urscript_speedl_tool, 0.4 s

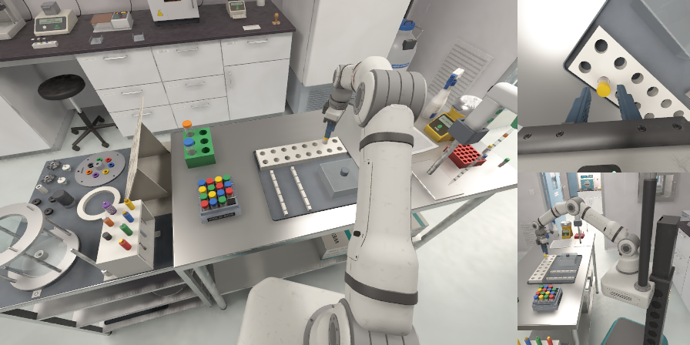R 277 610 700, 0 100 0, -53 0 -85, 37. Base. Head 13 51. Camera 700, 0 78 63, 100 0 0

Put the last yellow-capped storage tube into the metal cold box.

speedl(in_tool([-0.001, -0.001, 0.061, 0.01, -0.01, 0.00]), a=5)
rq_move(169)
set_base([0.000, 0.000, 0.000])
set_head([0.00, 0.00])
